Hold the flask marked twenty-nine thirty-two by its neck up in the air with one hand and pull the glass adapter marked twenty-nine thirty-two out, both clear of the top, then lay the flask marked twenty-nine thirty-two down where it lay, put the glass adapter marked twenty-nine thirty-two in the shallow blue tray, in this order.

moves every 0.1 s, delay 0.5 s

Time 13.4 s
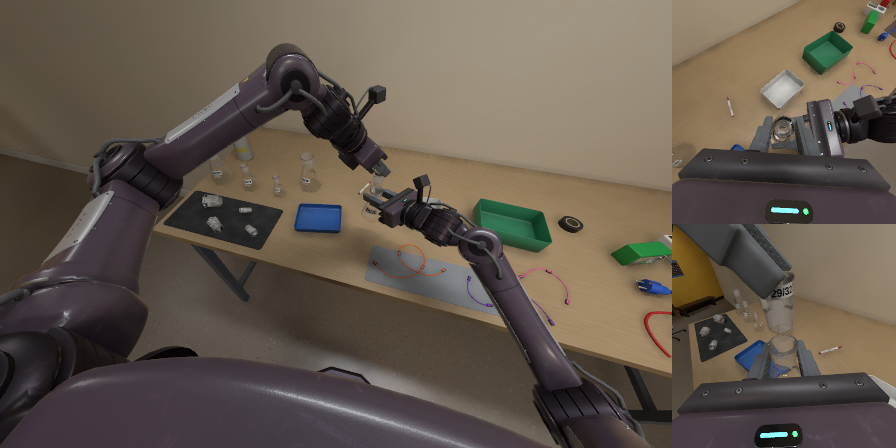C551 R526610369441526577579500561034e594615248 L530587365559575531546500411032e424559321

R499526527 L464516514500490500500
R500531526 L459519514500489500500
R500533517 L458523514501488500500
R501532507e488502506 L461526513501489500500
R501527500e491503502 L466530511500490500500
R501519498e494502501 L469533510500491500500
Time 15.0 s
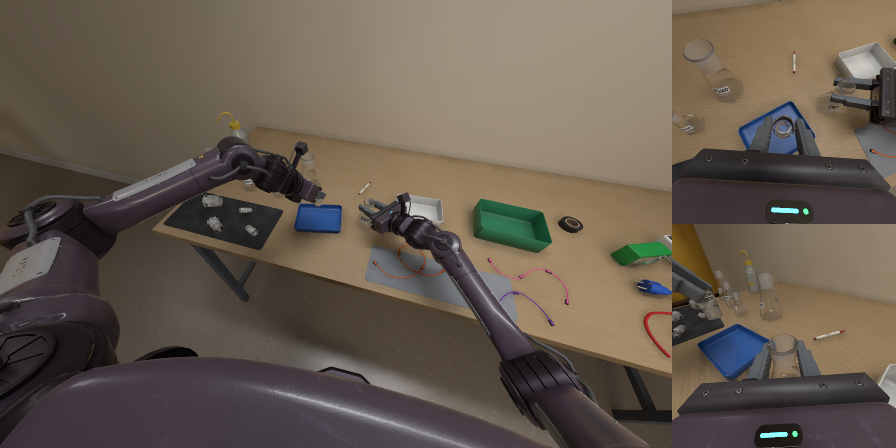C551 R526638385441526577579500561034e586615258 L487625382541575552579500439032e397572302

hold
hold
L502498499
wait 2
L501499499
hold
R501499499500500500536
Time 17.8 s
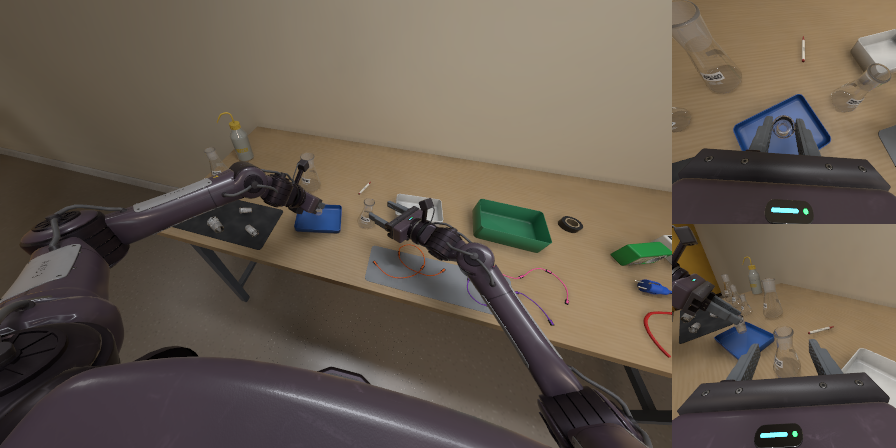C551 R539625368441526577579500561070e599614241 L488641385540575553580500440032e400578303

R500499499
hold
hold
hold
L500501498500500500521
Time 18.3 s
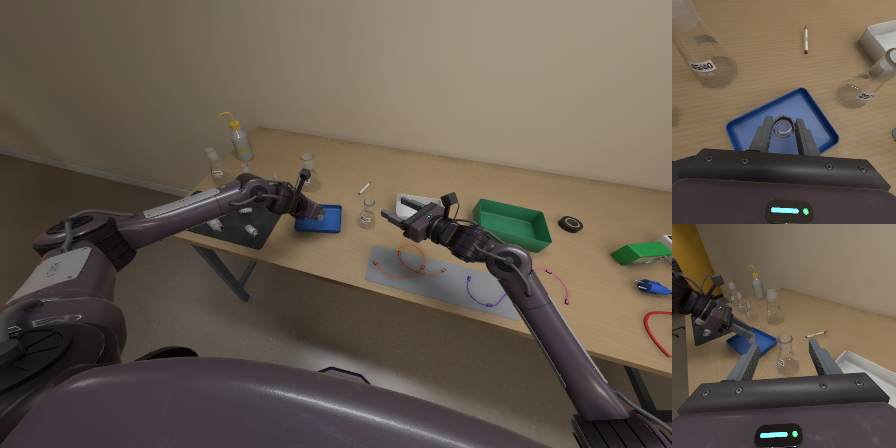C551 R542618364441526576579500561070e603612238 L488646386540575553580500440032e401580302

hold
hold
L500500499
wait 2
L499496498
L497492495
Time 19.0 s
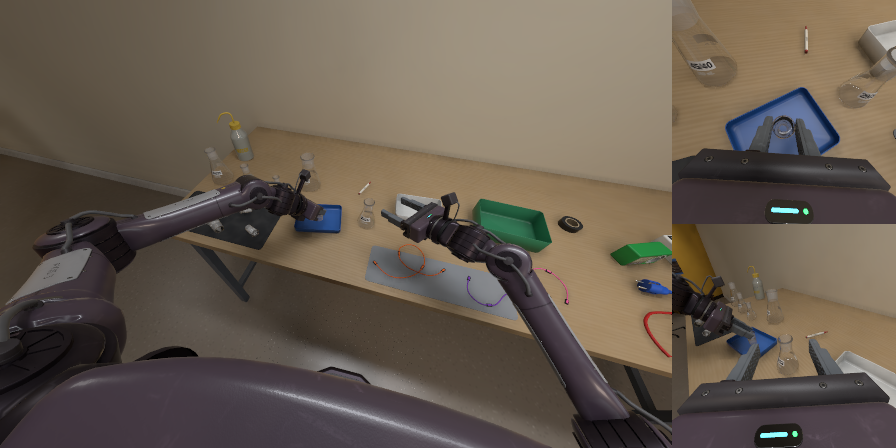C551 R542618364441526576579500561070e603612238 L488646385540575553580500440050e401580302

L494484491
L490474486
L487466482
L486461480
L486461479
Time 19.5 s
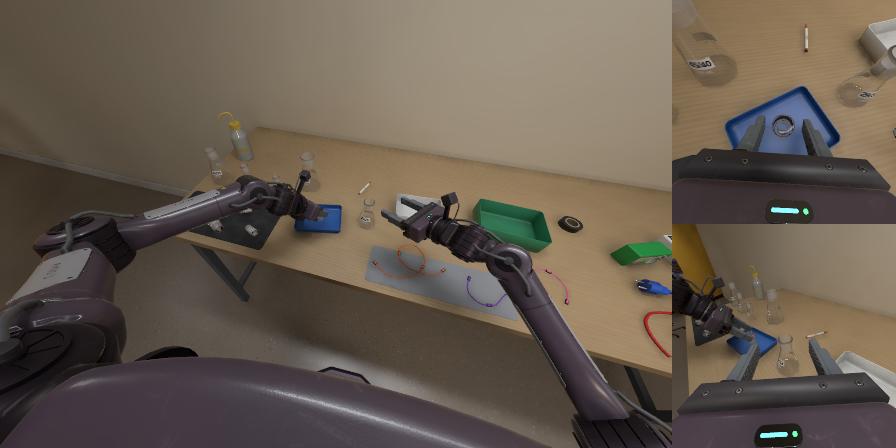C551 R542618364441526576579500561070e603612238 L488645385540575553580500440053e400579302

L487464481
L489471485
L493481489
L497490494
L499496497
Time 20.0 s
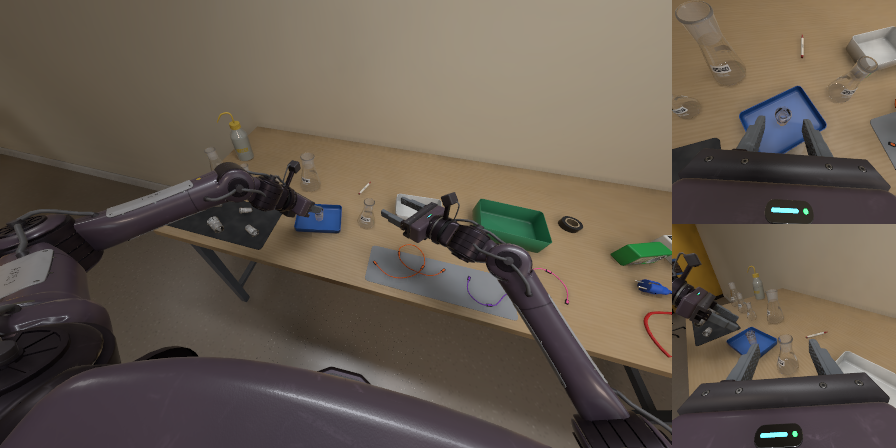C551 R542618364441526576579500561070e603612238 L481629377540574553580500440053e390571295

hold
hold
hold
hold
hold
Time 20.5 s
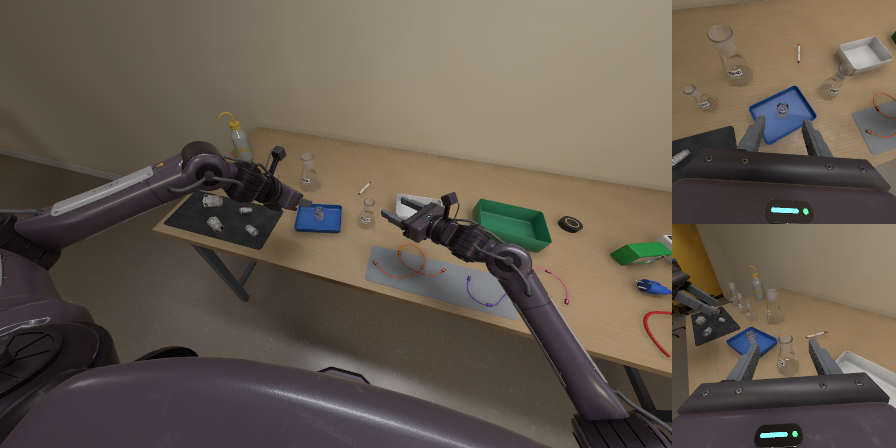C551 R542618364441526576579500561070e603612238 L477618371540575553580500440053e387566292

hold
hold
hold
hold
hold
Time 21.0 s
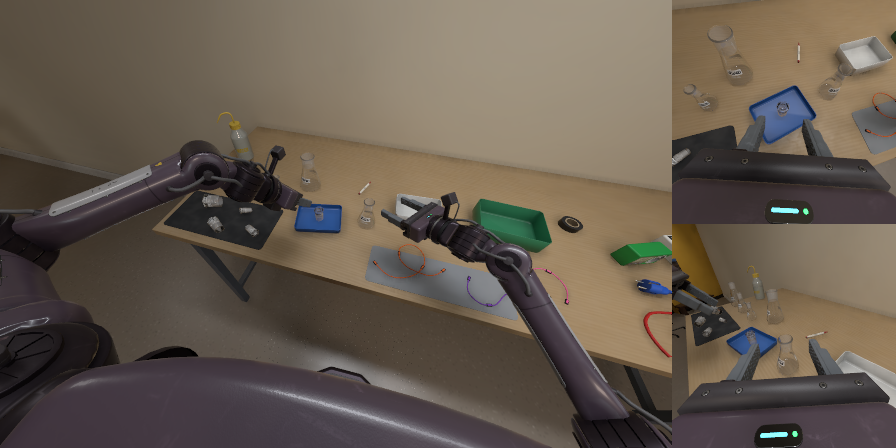C551 R542618364441526576579500561070e603612238 L477618371540575553580500440053e387566292

hold
hold
hold
hold
hold
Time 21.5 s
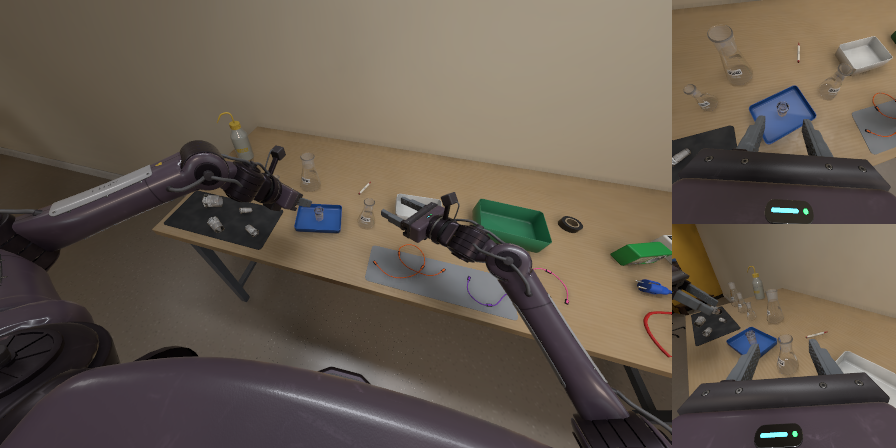C551 R542618364441526576579500561070e603612238 L477618371540575553580500440053e387566292

done
